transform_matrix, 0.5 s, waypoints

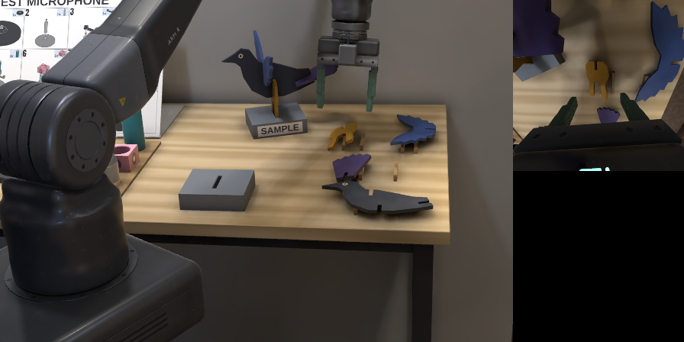R 759 81 84, -19 -3 -98, 54 -84 -8, 80. Base. Camera -458 -811 633, 67 62 -41, 66 -75 -6
matrix: 0.823 0.537 -0.186 0.759 0.542 -0.840 -0.026 0.081 -0.171 -0.080 -0.982 0.084; gripper: 0.080
base: 0.000 0.000 0.000

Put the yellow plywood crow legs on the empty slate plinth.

matrix: 0.854 0.505 -0.126 0.787 0.500 -0.863 -0.070 0.095 -0.144 -0.003 -0.990 0.074
